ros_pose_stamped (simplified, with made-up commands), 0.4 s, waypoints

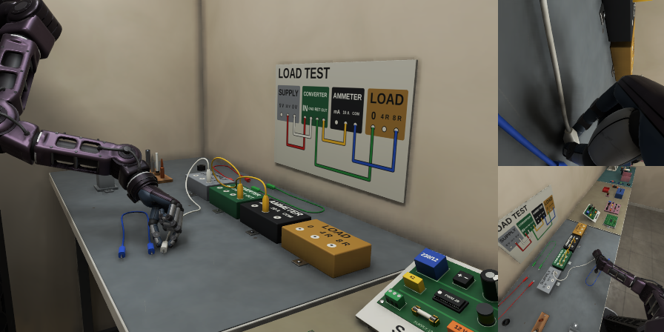R -78 -594 13, -62 -25 -75, 38 -92 0, 1, tips 12 29 104, 14 49 105, 5 37 57, -8 34 51, -17 33 46. Base. Camera -749 -1009 337, 92 33 -21, 34 -94 0
pose: {position: {x: -0.0781, y: -0.5935, z: 0.0129}, orientation: {x: 0.916, y: 0.183, z: -0.350, w: 0.067}}
gripper: {position: 0.0010}
thumb: {thumb_x: 0.0125, thumb_y: 0.0292, thumb_z: 0.1037}
index: {index_x: 0.0136, index_y: 0.0489, index_z: 0.1051}
middle: {middle_x: 0.0054, middle_y: 0.0367, middle_z: 0.0574}
ring: {ring_x: -0.0079, ring_y: 0.0336, ring_z: 0.0515}
little: {little_x: -0.0175, little_y: 0.0330, little_z: 0.0460}
base: {forward: 0.0000, left: 0.0000, turn_left: 0.000}

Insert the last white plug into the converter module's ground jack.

pose: {position: {x: -0.0781, y: -0.5935, z: 0.0209}, orientation: {x: 0.916, y: 0.183, z: -0.350, w: 0.067}}
thumb: {thumb_x: 0.0144, thumb_y: 0.0436, thumb_z: 0.0985}
index: {index_x: 0.0159, index_y: 0.0349, index_z: 0.0996}
middle: {middle_x: 0.0055, middle_y: 0.0368, middle_z: 0.0539}
ring: {ring_x: -0.0079, ring_y: 0.0336, ring_z: 0.0492}
little: {little_x: -0.0176, little_y: 0.0340, little_z: 0.0439}
base: {forward: -0.0002, left: -0.0003, turn_left: 0.000}
